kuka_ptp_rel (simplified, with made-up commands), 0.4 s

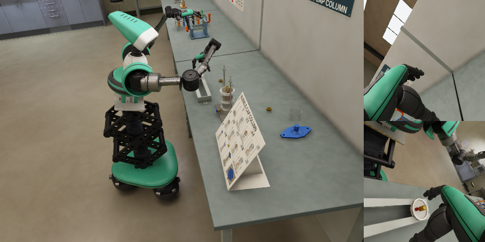R joints 100 20 -70 76 121 -91 -82, 499 38 946, 8 18 -98, -76 65 6, 96, tips 14 -10 123, 24 103 125, 6 103 125, -10 40 66, -21 39 60. L joints 68 72 -9 117 51 -84 26, 550 410 1146, 48 25 -84, -86 -7 -51, 96, tips 15 12 123, 21 -106 124, 4 -106 125, -13 -107 122, -28 -104 102. Torso joints 150. Base. Camera 150 -1623 1740, 8 81 -58, 98 -18 -11

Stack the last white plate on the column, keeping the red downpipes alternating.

R: PTP_REL {A1 0.41, A2 -15.28, A3 -2.18, A4 -14.17, A5 -2.78, A6 -6.83, A7 -12.74}
